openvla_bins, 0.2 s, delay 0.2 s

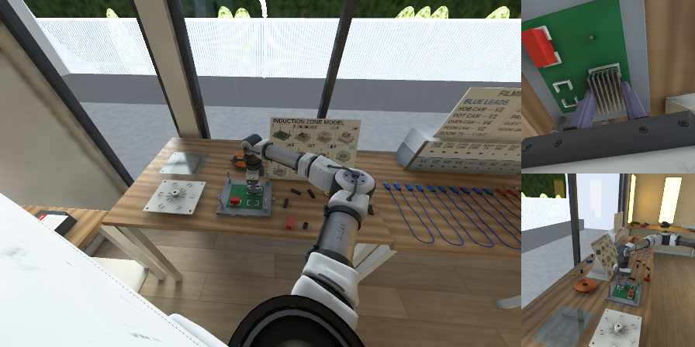R -29 58 793, 0 74 68, 7 -67 73, 39. Base. Camera 629, 0 -73 -68

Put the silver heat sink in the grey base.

128 130 130 128 128 128 67 128 128 128
